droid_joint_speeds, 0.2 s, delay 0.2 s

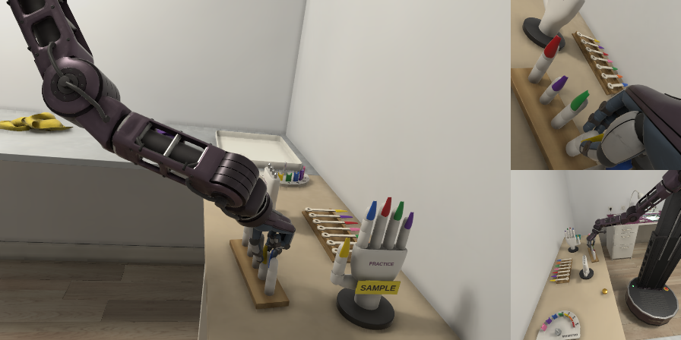R joints -28 29 90 46 69 -57 -71, -5 -651 65, 6 -5 -100, 74 -67 8, 10, tips 13 27 104, 20 48 105, 5 51 105, -8 34 50, -18 33 44. Torso joints 813. Base. Camera -592 -642 424, 94 5 -33, 9 -99 12

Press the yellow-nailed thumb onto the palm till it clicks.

[-0.18, -0.22, -0.02, 1.00, -0.28, -0.21, 0.99, 1.00, 0.000, 0.002, -0.005, 0.000, 0.000, 0.000, 0.000, 0.000, 0.000, 0.000, 0.004, -0.005, 0.000, 0.000, 0.000, 0.000, 0.000, 0.000, 0.00]
